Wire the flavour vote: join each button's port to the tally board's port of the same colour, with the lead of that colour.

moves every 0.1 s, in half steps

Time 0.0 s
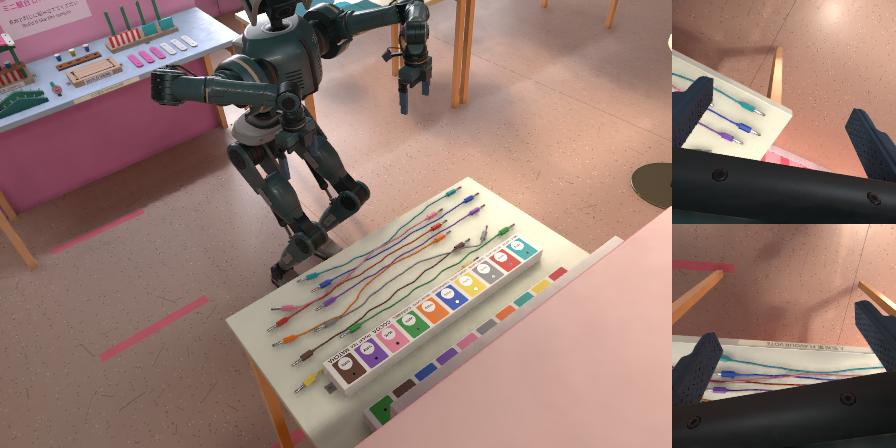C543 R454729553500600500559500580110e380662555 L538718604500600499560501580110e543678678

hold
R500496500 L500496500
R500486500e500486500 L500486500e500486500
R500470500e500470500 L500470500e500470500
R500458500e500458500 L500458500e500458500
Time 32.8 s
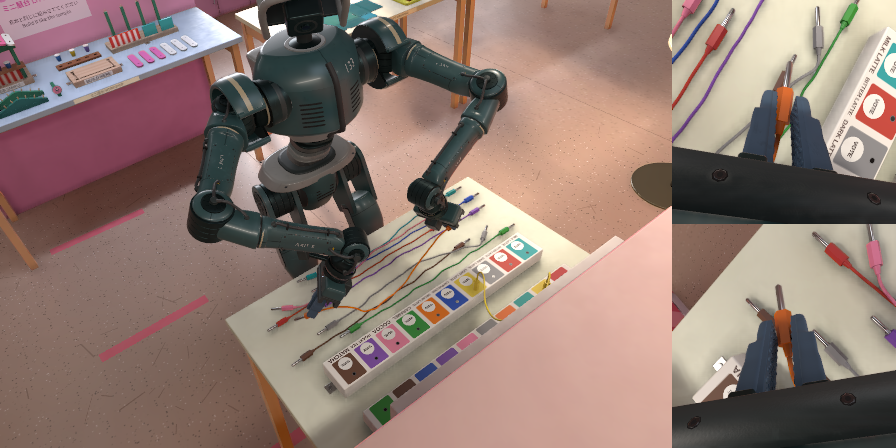C543 R464750444450586488497512599013e421677448 L553750507536586536582489443013e575674540

R607420502493528463500 L536420409465476515500
R616432506491526464500 L538432401467478514500
R626446508490524462500e550478499 L542446394464480513500e505476504
R633458508489520460500 L542460392461482513500e499486498
R636470509488518458500 L544472386459484513500e496496497
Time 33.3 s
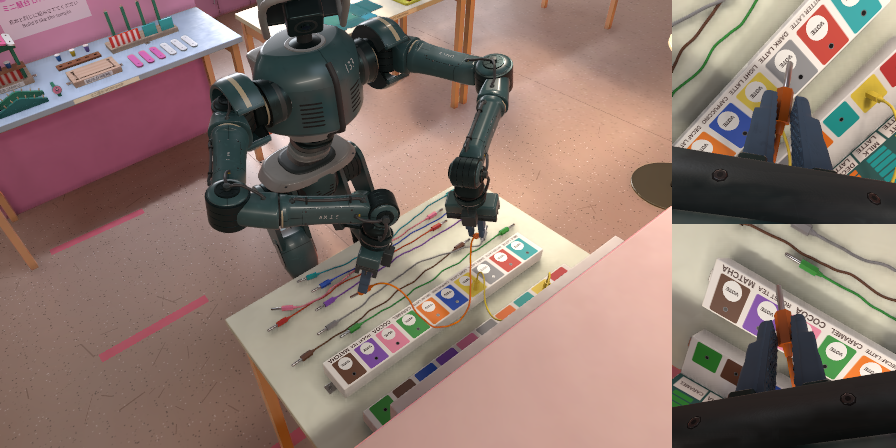C543 R497734446480597488524517595013e432671448 L564734479519598511593486465013e578666543

R639484512490516457500 L543484384458486514500
R640490513489514456500 L542492387455490514500
R636494513487510452500 L542498390453494515500
R615506514486506450500e530516508 L536508404452498517500
R592524513488502450500 L531524423453502519500
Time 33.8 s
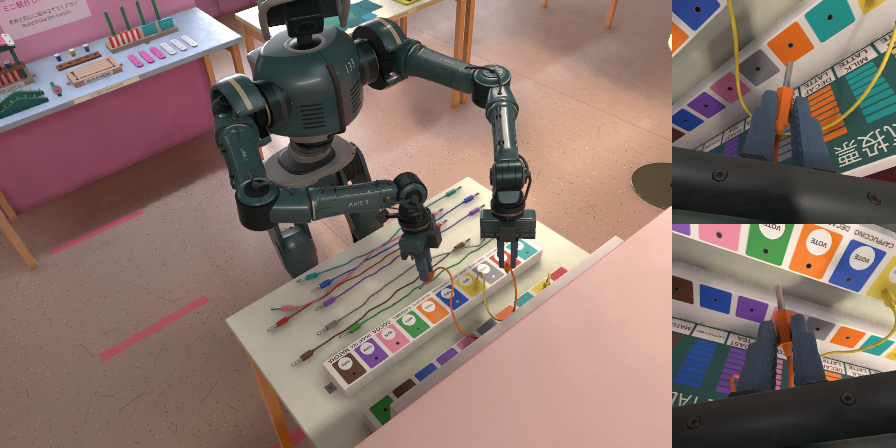C543 R528732449515597479540514591013e446673451 L573733453505597475597489476013e577672541

R560548510491500448500 L526548451453504522500e521554534
R532568505492498449500 L519570476455506523500
R506584503493496456500 L512582498461506520500
R492588502497494465500 L507586508470506517500
R489572501498496480500 L502570508483504510500
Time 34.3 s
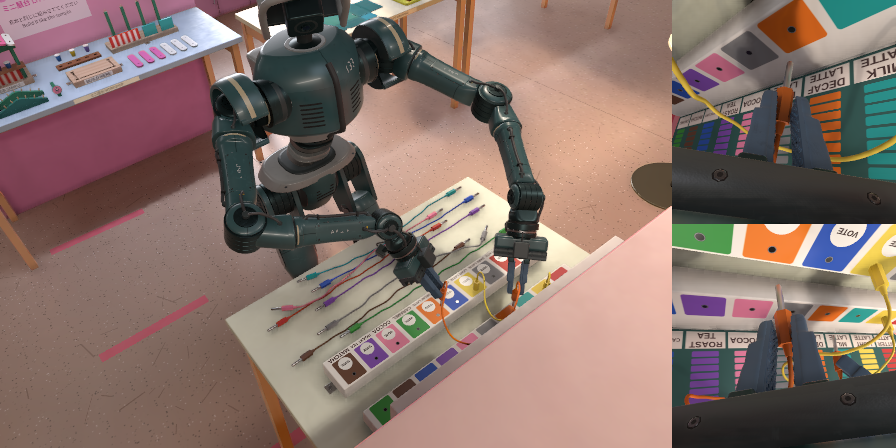C543 R537752451555580475541500591013e436689451 L579752447485580441597499474013e581689552

R494550501 L499550503
R496526500499500498500 L498526501
L498508501500500500500
hold
hold
hold
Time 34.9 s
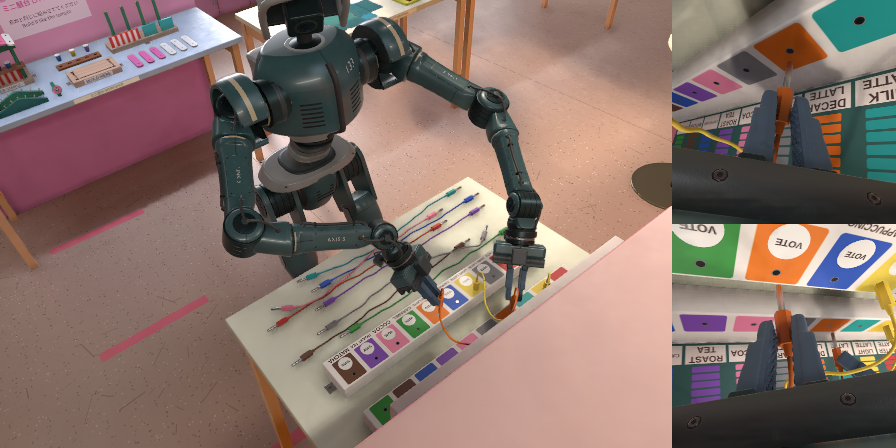C543 R536756451556579475541500591013e434694452 L578756447485579440597499474013e580694553

hold
R500506500 L498506501
R499512503 L496510500
R499514503 L497514499
R498514501 L500514500
R500516500 L500516500
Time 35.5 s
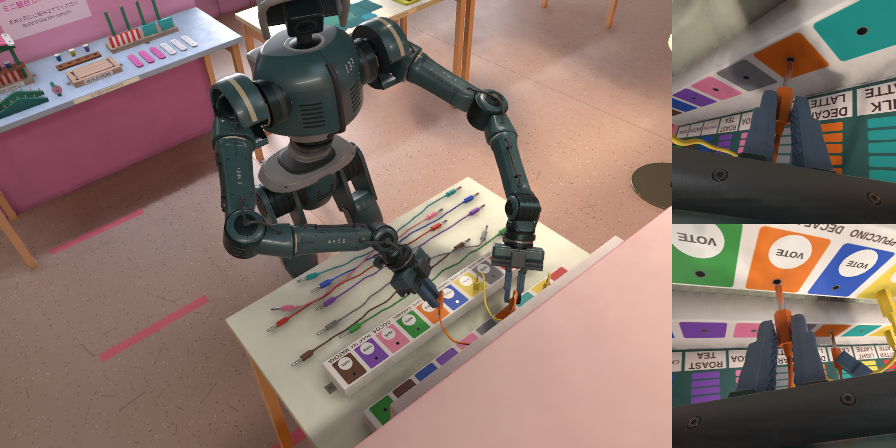C543 R536758451556579475541500591013e434695453 L578759447485579440597499474013e579695552

R500516500 L498514501
L500510500
hold
hold
R500500500
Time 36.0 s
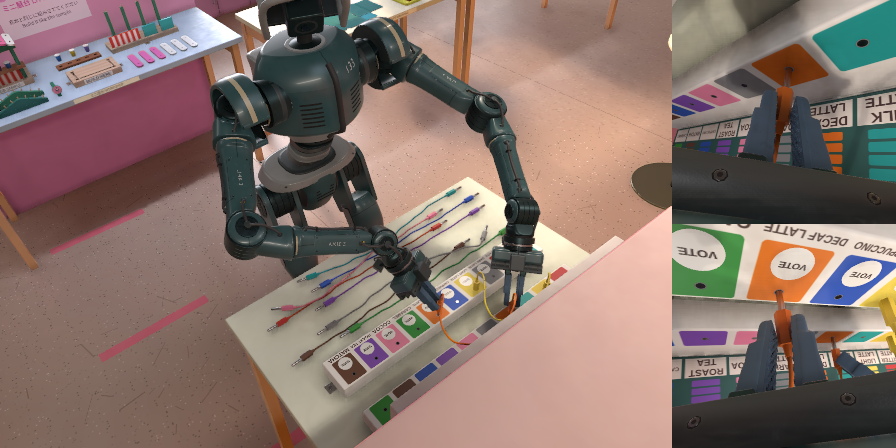C543 R536761451556579475541500591013e434696453 L578761447485578440597499474013e578697552

hold
R500502500 L500500500
R500512500 L500512500
R499522498501500502500 L499524503
R497530499 L499532503503500501500
R495542498 L498542505507500501500
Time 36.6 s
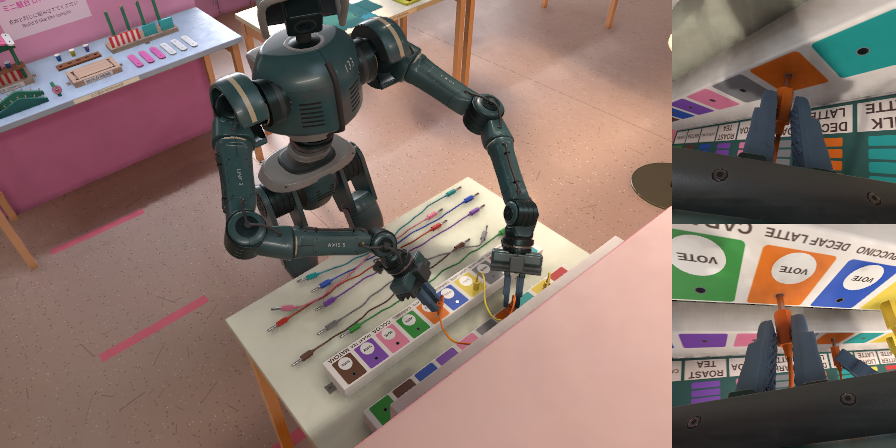C543 R536762451557578474541500591014e434698454 L578763447485578439597499475013e577698551

R491556500505502509500e511512508 L499550510509500500500
R490556499504502511500e513510507 L498558513511502499500
R490542499503502510500e509508504 L498546513
L498544513
hold
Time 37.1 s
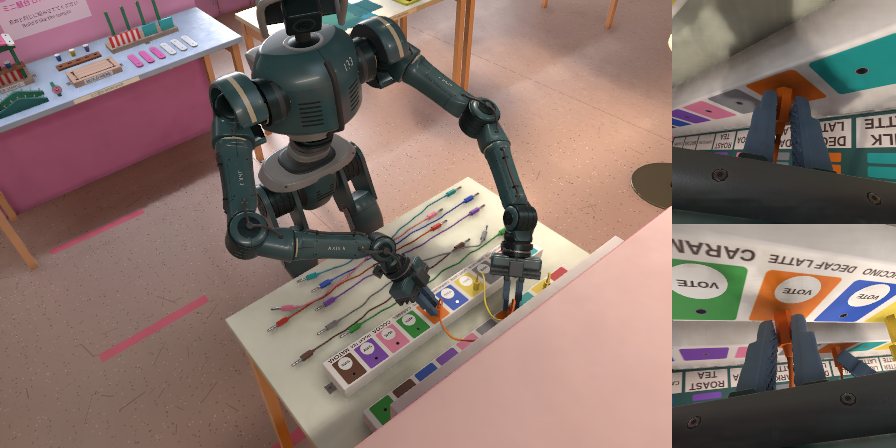C543 R535766451557578474541500591013e435699455 L578767447485578439597499475013e575700550

hold
R496520497502500508500 L498522505507500501500
R503502498502498503500 L497502499503500501500e507488501
R503498498 L498498497
hold
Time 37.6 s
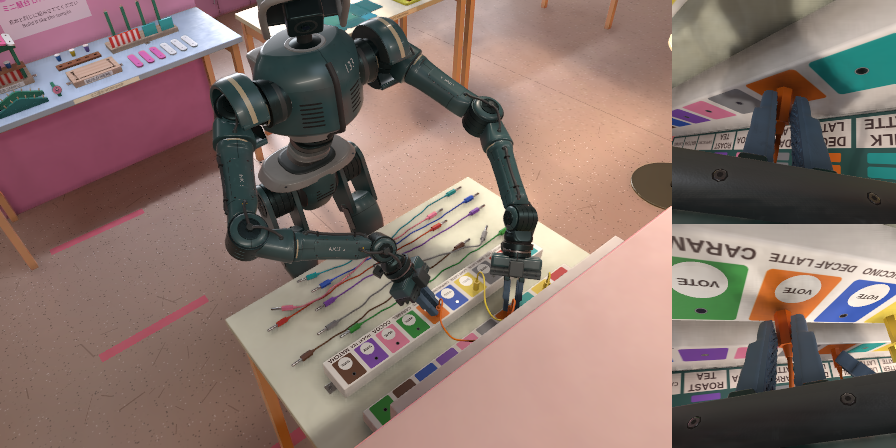C543 R535766451557579475541499591013e434699454 L578767447485578440597499475013e576699551

R503498498498500501500
hold
hold
R503498498500500500510 L497498499498500501510
R503498498500500500509
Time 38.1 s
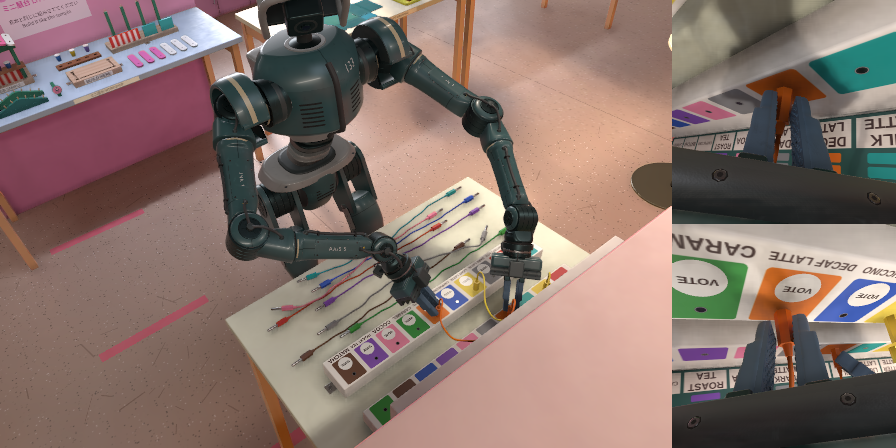C543 R536766451556579475541500591020e434699454 L578766447485578440597499475017e576699551

hold
hold
R498498501 L501496502
R490484506 L504482511502500499500
R476466511499498503500 L506464524503500498500
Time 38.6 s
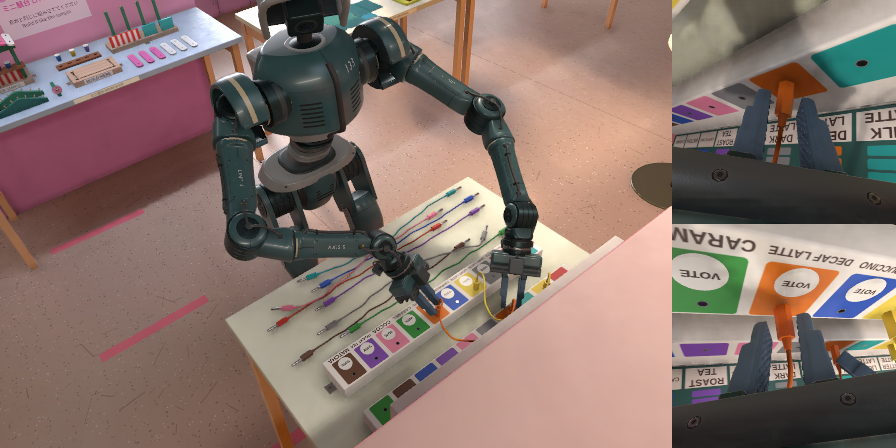C543 R534764452556579475541500591022e434698454 L578764449485579440597499475023e577698552

R465446515498494513500 L510444538511500496500
R459436516498488524500 L509428545520500491500
R459440513497482536500 L507428544530500488500
R462452510497478543500e523430485 L501438543538500486500
R461462508496478546500 L497446548540500485500
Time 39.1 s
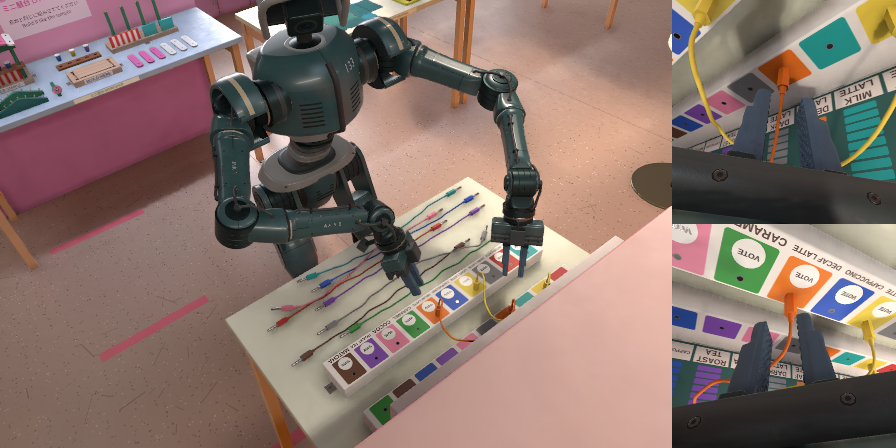C543 R524749455535591479526512596022e433684449 L580746460494592461596495474023e585683556

R457470508496478546500 L494452554539500483500e503440485
R447476507496478546500 L493462566540500482500
R439482506496476546500 L491472574541500484500
R435490507496478546500 L488486580541500484500
R431498509496478546500 L488496585541500484500
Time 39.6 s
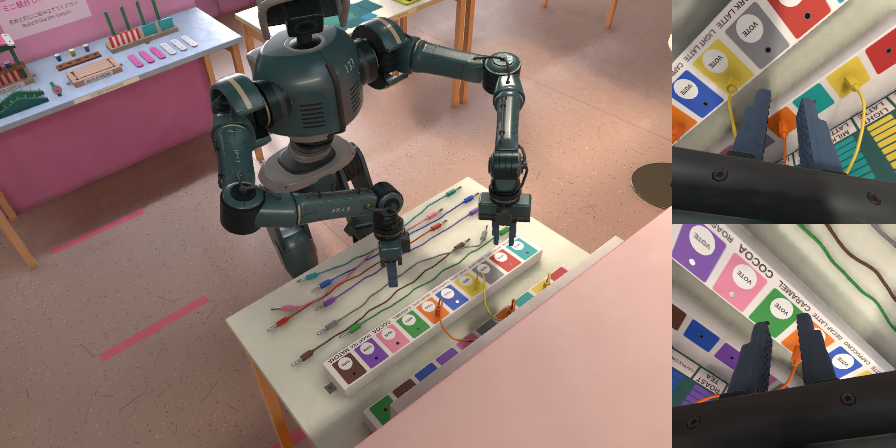C543 R508744457499598478498522598022e438673449 L577739479510599496595490472023e586671554

R430502509496478546500 L488500585540500485500
R430504507496478546500 L488506585540500485500e498484492
R430512507496478546500 L488518585540500482500
R431524509496478546500e526500506 L487530583540500482500
R438538507496478546500e535512510 L488548578541498484500
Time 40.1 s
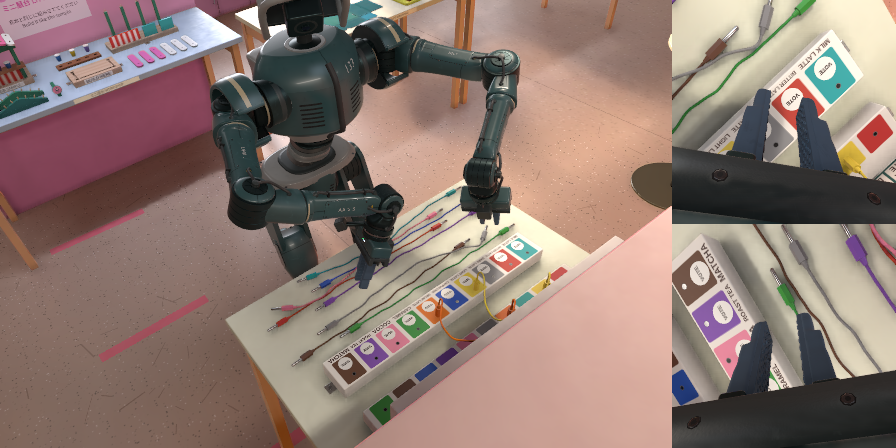C543 R489748459465589471468518593022e443671450 L574743502525592531593485467023e585669553

R446548505496478546500e542524513 L491562567540498485500
R455558505496478546500e549534518 L492572555540500485500
R463560504495478544500 L495576544539500483500
R475552505496480539500 L497568531535500485500
R485544502497484531500 L497556520530500488500
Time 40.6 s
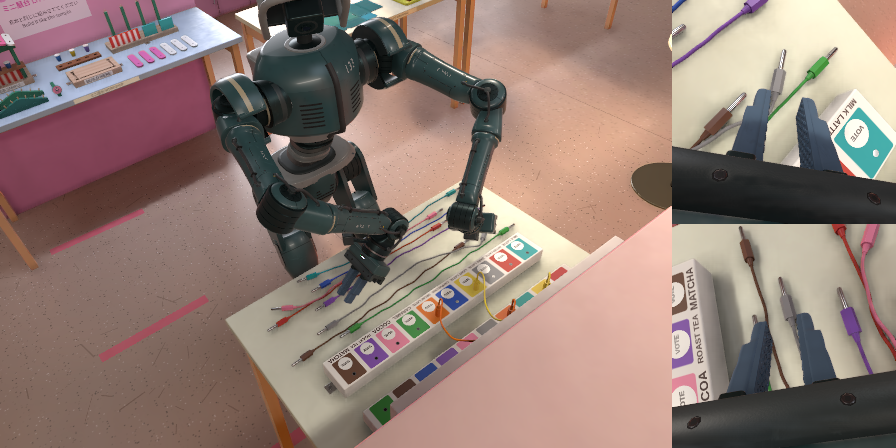C543 R479762460440568458446504584022e456681455 L573762514536571560592485463023e576682542

R491532500498488524500 L498540508520500491500
R497522502497492515500 L499530503512500493500
R500512500 L500516500
hold
R500500500500500500500 L500500500
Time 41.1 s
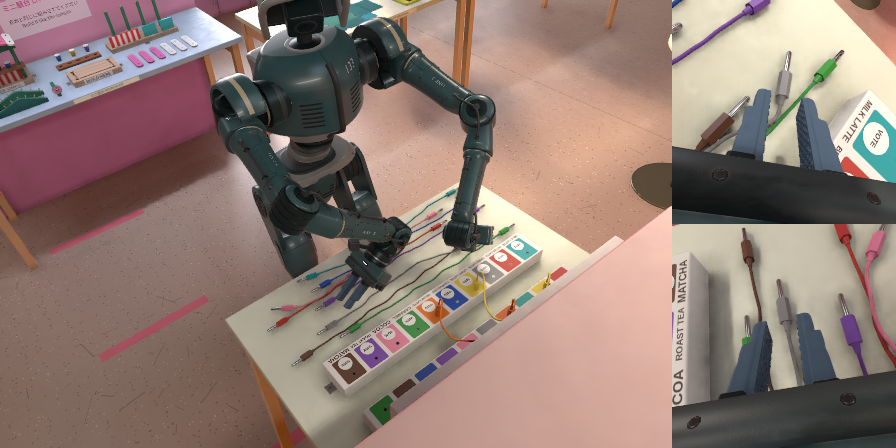C543 R479766460436562454442500581022e461686459 L572767515539565565591484462023e570689538

hold
hold
hold
R490508490 L507506512
R477516479500498500500 L516514528
R466530471 L523528537
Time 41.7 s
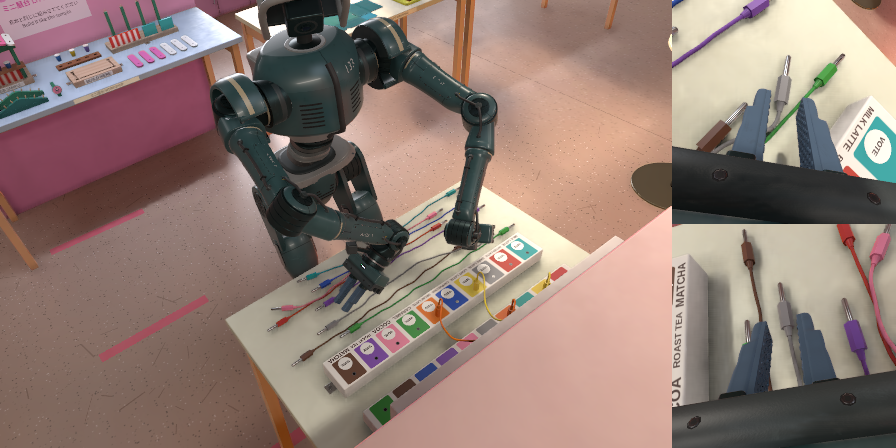C543 R476768458436562454442500581022e459686458 L574768517539565565591484462023e572689540

R466542471 L526538538
R475542480 L521540525e502516508
R488536491500498500500 L513534511
R498524497 L504522500
R500514500 L502512499
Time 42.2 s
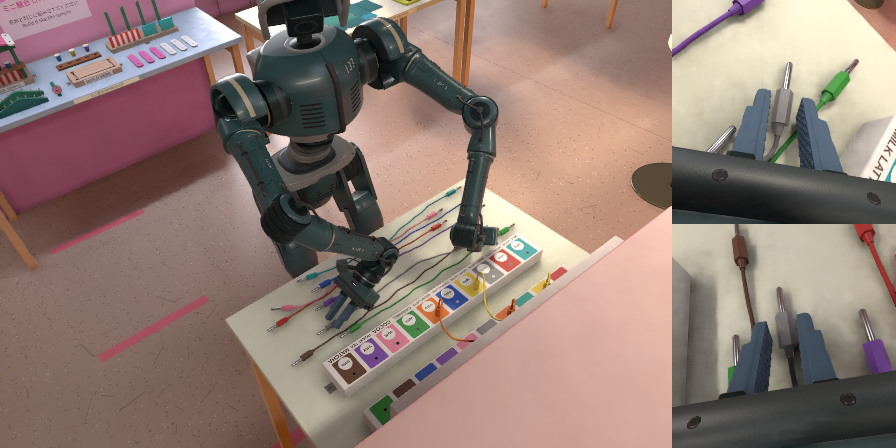C543 R471777453436561453441500581022e456691458 L578777523539565565591484462023e572693542

hold
L500502500
R501500502500500500478 L500502500500500500477
hold
hold
